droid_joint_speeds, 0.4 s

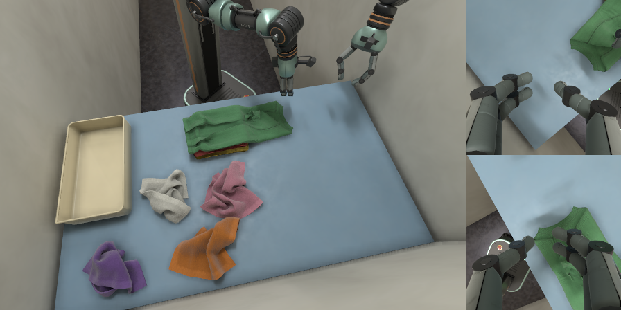R joints 13 -8 95 1 -96 62, 532 -157 140, 21 16 -97, 49 -87 -4, 24, tips 0 -21 146, 12 20 147, -12 20 147. L joints 56 -19 31 12 -74 21, 678 -53 207, 14 -42 -90, -98 -17 -8, 29, tips 0 23 145, 12 -22 147, -12 -22 147. Torso joints 811. Base. Camera 743 -688 760, -27 30 -92, 74 67 0

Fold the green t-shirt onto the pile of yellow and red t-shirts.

[0.06, -0.02, -0.20, -0.18, 0.06, 0.64, 0.81, 0.000, 0.000, 0.000, 0.000, 0.000, 0.000, 0.000, 0.000, 0.000, 0.00, 0.00, 0.00, 0.00, 0.00, 0.00, 0.78, 0.000, 0.000, 0.000, 0.000, 0.000, 0.000, 0.000, 0.000, 0.000, 0.000, 0.000, 0.000, 0.000]
